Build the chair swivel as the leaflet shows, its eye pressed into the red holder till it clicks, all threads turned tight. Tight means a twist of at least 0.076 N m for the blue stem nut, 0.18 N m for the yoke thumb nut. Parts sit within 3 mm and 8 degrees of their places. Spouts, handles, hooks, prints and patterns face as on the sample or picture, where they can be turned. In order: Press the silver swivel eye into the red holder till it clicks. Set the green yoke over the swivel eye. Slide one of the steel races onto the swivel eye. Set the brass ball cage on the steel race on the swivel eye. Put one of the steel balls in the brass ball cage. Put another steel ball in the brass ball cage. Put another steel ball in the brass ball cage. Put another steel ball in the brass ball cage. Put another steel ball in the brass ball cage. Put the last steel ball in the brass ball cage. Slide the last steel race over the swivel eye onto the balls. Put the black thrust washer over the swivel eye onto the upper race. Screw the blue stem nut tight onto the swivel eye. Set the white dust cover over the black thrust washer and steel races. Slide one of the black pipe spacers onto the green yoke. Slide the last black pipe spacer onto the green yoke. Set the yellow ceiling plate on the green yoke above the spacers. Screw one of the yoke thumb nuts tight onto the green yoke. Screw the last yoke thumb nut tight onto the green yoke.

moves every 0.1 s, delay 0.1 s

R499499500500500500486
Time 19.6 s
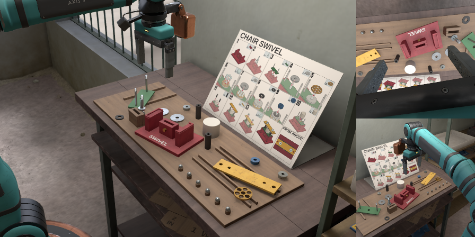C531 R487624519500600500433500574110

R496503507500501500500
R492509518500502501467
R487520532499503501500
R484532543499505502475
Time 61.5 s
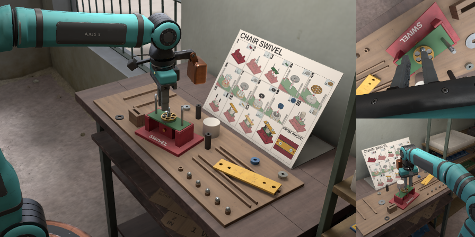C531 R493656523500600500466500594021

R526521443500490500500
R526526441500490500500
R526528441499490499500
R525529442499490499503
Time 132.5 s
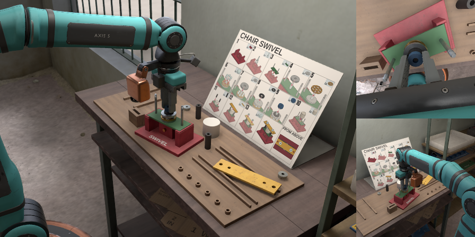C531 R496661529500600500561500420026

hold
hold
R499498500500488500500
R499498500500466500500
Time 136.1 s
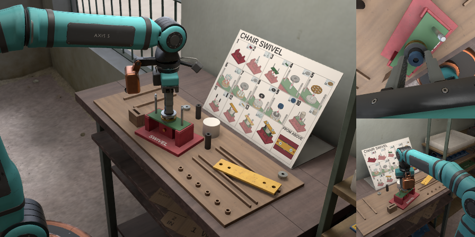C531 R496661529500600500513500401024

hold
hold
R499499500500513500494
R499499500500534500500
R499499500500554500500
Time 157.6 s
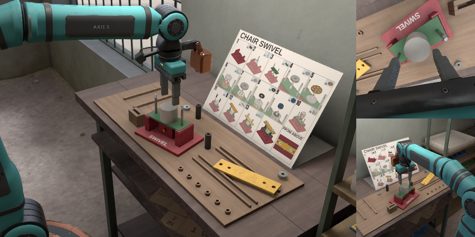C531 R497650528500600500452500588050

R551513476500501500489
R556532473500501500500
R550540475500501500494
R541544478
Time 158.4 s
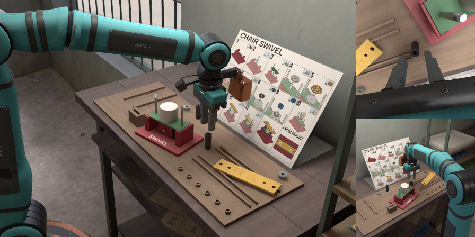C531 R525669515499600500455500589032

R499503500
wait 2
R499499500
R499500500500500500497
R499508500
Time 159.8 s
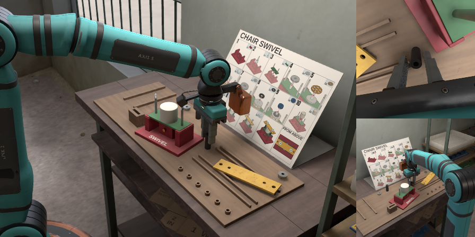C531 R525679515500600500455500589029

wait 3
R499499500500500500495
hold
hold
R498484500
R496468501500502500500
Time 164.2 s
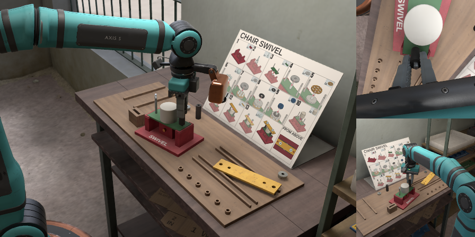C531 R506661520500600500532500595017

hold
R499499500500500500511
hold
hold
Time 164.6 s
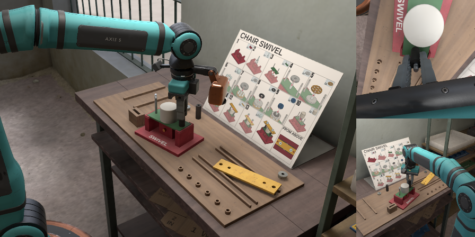C531 R506662520500600500532500595021

hold
R499496499
R499484499
R500469501
R502455510500498499500
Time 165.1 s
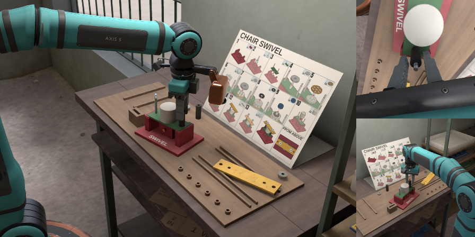C531 R506660520500600500532500595028

R506453522500496499500
R513474541500492500500
R519501557500488501503
R522525566500486501500
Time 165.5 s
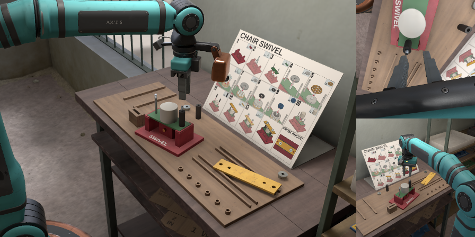C531 R508647527501600500528500596028

R522536566500486500500
R518542559500488499500
R515545550501490499500
R510541534501493500500
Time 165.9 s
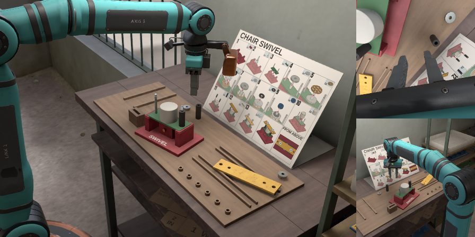C531 R516658549500600499512501599031

R505534519
R502521507
hold
hold
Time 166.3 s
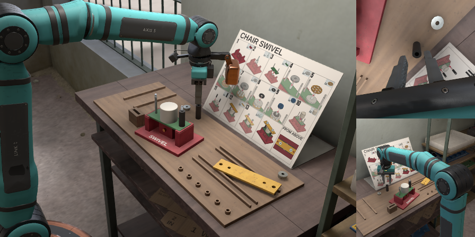C531 R519670558500600500505500600031

hold
R499509500500500500497
R500517500
R500522500
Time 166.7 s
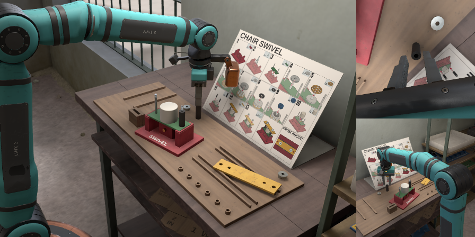C531 R519673558500600500505500600028

R500519500
R500511500
hold
hold
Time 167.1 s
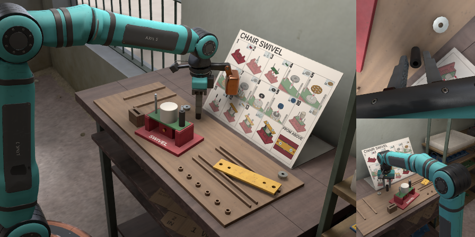C531 R520679559500600500505500600028

R499499500500500499486
hold
hold
R499499500500500500495
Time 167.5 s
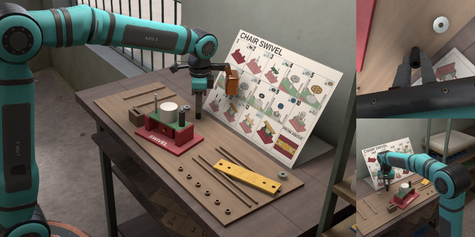C531 R520679559500600500505500600017

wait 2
R494487496
R488475493
R477460486
R469453481500499500500
R462447477
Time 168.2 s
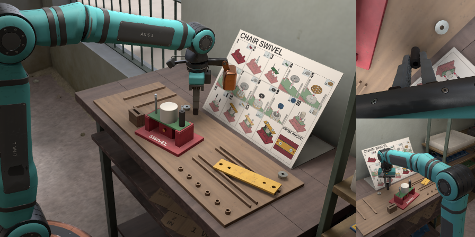C531 R515670556500600500505500600017

R458446475
R456446473500499500500
R455449472
R456456472500499501500
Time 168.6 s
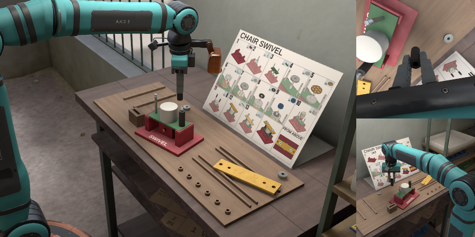C531 R502654548501600500504500600017

R458466474500499501500
R468486481
R479503488
R491510494
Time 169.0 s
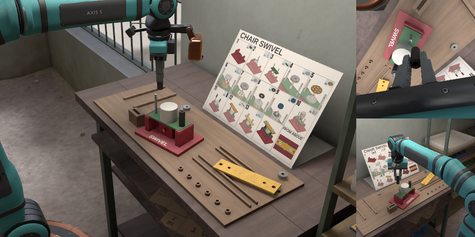C531 R487642539500600500503500600017

hold
hold
hold
R499501500
R499504500
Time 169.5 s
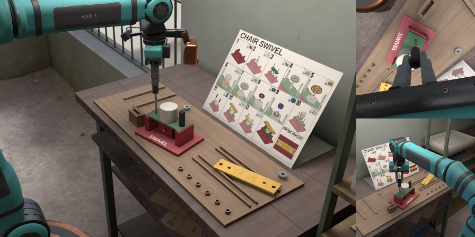C531 R486644538500600500503500600017

R499509500
R500512500500503500500
R500511499500509500500
R499507499500516500500
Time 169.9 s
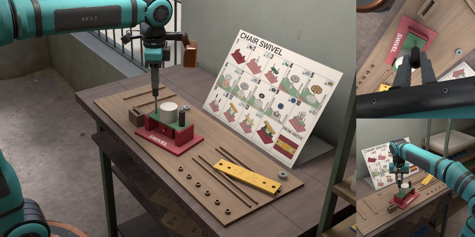C531 R486647538500600500504500600017

R499503499500521500500
R499501500500521500500
R499501500500515500500
hold
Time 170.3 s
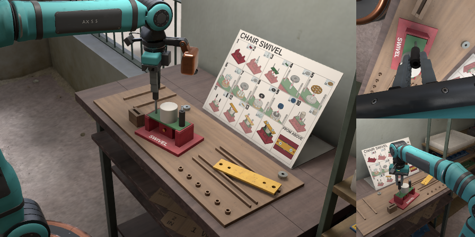C531 R486650538500600500528500596017

hold
hold
R500509499
R500519499
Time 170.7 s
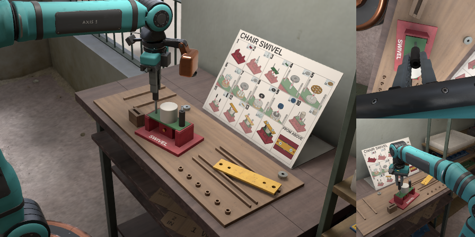C531 R486650538500600500532500595017

R499527499
R499527499
R499522500
R499515500
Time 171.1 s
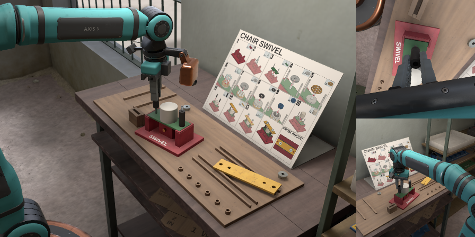C531 R486658538500600500532500595017

R499508500
hold
R499499499
hold
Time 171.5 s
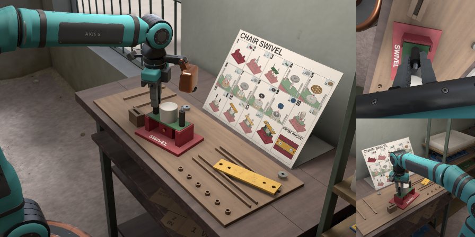C531 R486662538500600500532500595017

hold
R499499499500500500511
hold
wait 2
R500491500
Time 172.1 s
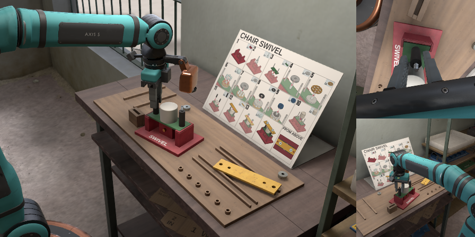C531 R486662538500600500532500595028

R501477499
R506461493500501499500
R515449485500502499503
R528454473500504500508
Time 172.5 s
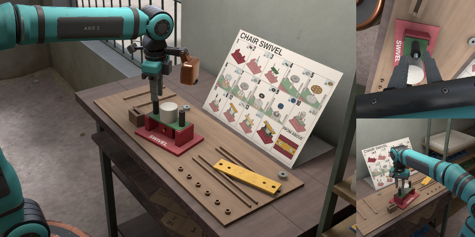C531 R487654537500600500532500595028

R542472461500506500500
R550497452500508500504
R554516449500508500500
R554526449499507500504
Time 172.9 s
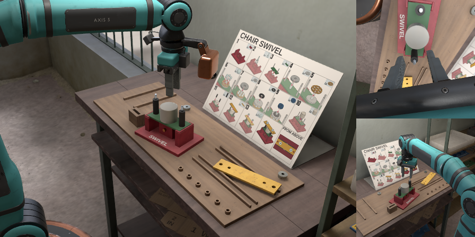C531 R501645523500600501539499592040

R553531449499507500500
R553532449499507500505
R553533449499508500500
R553534450499508499504
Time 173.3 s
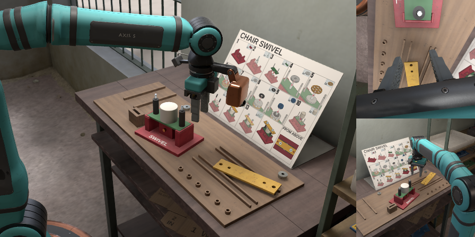C531 R520656506499600501547500588049

R552534450499508499500
R550534451499507499505
R547533454499506499500
R540531462500505499500
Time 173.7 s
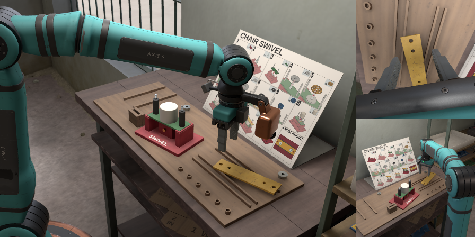C531 R539668488499600500555500583058

R529525472500504499500
R518518482
R508510491499502500500
hold
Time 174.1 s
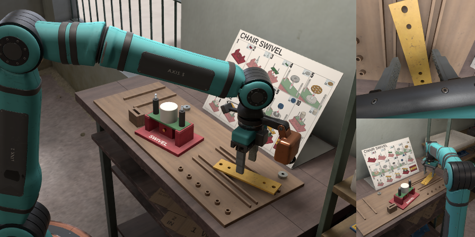C531 R549677478500600501559500581058

hold
hold
R499507500
R499514500500500500497
R499518500
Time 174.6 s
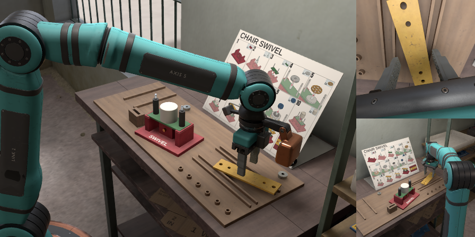C531 R549678478500600500560500580058

R498516500
R498509500
hold
hold
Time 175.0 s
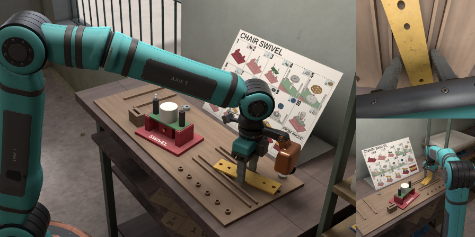C531 R549684478499600500560500580055

R499499500500500499460
R499499500500500499460
R499499500500500500460
R499499500500500500490
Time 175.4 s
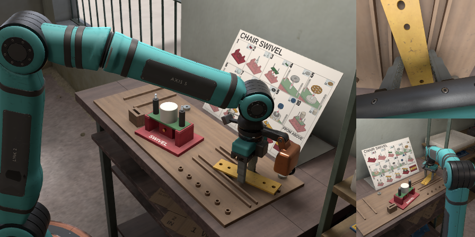C531 R549684478500600500560500580046

R499499500500500500490
R499499500500500500490
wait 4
R498483501
R496467502
R489446509
R481434516
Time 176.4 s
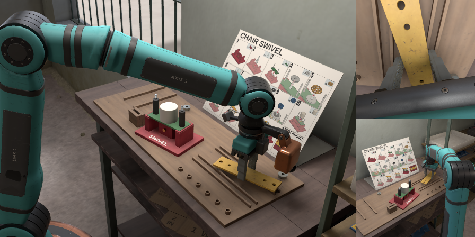C531 R549678478499600500560500580046

R469434528500501499500
R460440536500502499500
R451452544500503500500
R447461549
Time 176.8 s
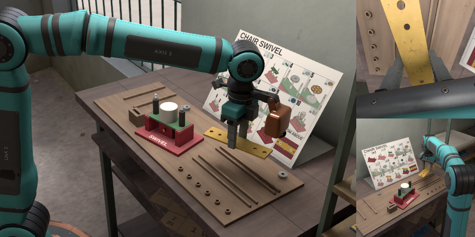C531 R540659487500600500561500580046

R443471552501503501500
R442477554501503500500
R440483554501503500500
R440487554500503500500
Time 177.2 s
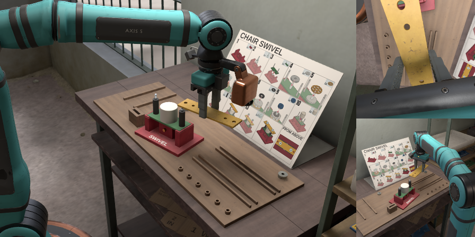C531 R521648504500600500563500577046

R442495552
R448503548501502501500
R462513535501502501500
R476519522
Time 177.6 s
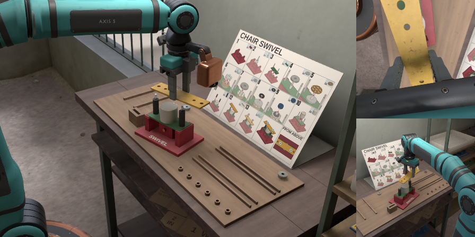C531 R500646525500600499566500575046

R488515510
hold
hold
hold
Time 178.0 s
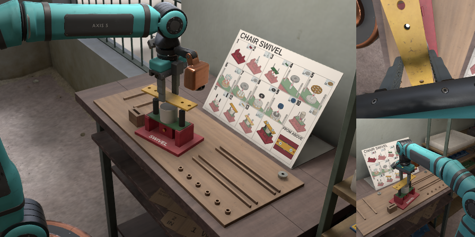C531 R496651529500600500567500574046

R499500500
R499503500
R499507500
R499511500
R500511500
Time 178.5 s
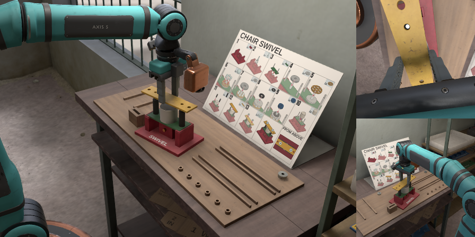C531 R496653529500600500567500574046

R500508499
R499504499
hold
hold
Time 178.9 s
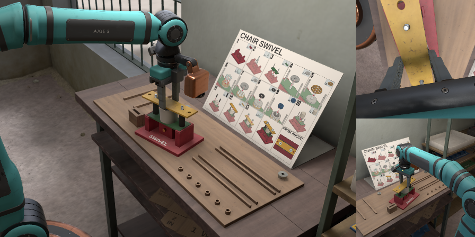C531 R496657529500600500567500574046

R499498500
hold
R499500500500500500510
R499500500500500500509
hold
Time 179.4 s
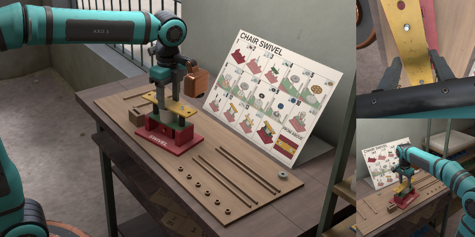C531 R496657529500600500567500574056

hold
R499497500
R500486501500498500500
R501474504500495500497
R504470516500485500500
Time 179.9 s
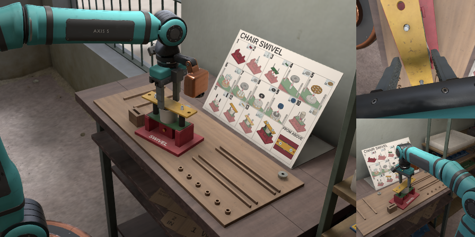C531 R496656529500600500566500575055

R508475529500475500496
R512493541500465500500
R514512546501461500497
R514528548501459500500
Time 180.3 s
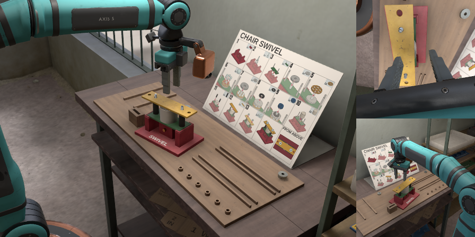C531 R499648538500600499545501590048

R514537548501458500496
R514542548500458500500
R514545547501458499500
R513544545501461499500
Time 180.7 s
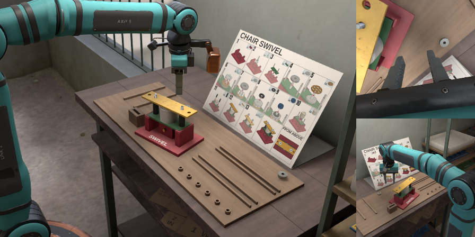C531 R504660555500600499495501600041

R511541539501465499496
R508534530501474500500
R506527520501482500500
R503515510501491500500
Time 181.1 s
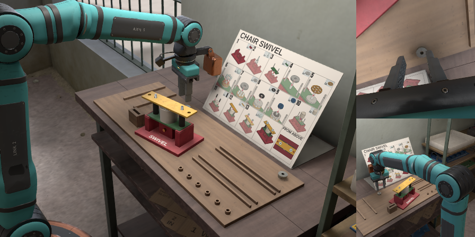C531 R509674569500600499452501588037

R501506504
R500501500500499500500
R499499500
hold
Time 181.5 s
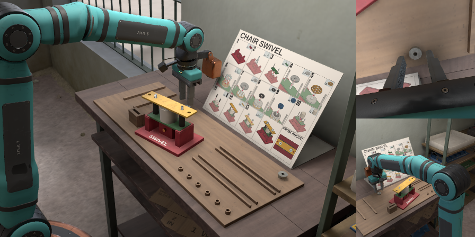C531 R510679572500600500445500584037

R499500500
R500507499500501500500
R500514499500501500497
R501518500500502500500
